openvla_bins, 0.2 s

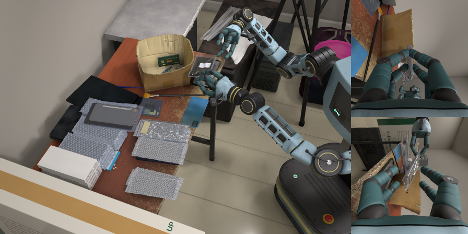R 192 -273 1580, -46 73 -50, -8 -60 -80, 43, tips 19 -30 131, 19 30 131, -19 30 131, -19 -30 131. L 97 -143 1435, -75 -44 50, -3 -73 -68, 0, tips 19 4 131, 19 -6 132, -19 -9 134, -19 10 133. Camera 1127, -5 -65 -76

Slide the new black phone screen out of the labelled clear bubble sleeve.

128 128 128 128 128 128 98 128 128 128 128 128 128 128 128 128 128 128 128 128 128 128 128 128 128 0 128 128 128 128 128 128 128 128 128 128 128 128
